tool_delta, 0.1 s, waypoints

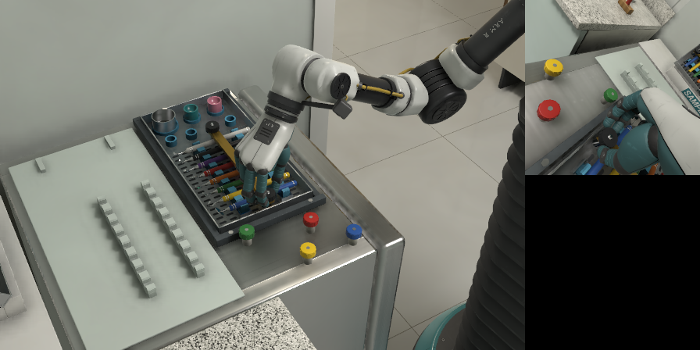R -3 854 910, -2 100 -2, -59 -3 -80, 25, tips 16 27 125, 24 66 125, 6 67 126, -9 40 65, -21 39 59. Base. Camera 901, -1 67 75, 100 1 0

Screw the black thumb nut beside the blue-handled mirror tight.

R500501499500501480495t499500500i500496500m500494500r500500501l500500500 B500499500
